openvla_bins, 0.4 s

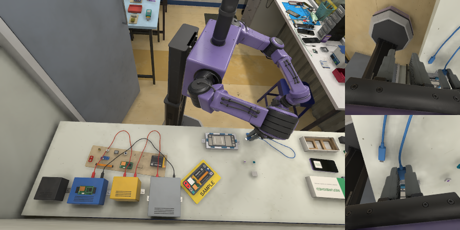R 453 129 976, -33 56 76, 28 83 -49, 15. L 563 -10 1013, -35 45 83, -13 85 -51, 31. Base. Camera 931, 4 -51 -86

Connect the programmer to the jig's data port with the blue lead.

89 151 77 128 128 128 0 85 174 111 128 127 127 83 128 128 128
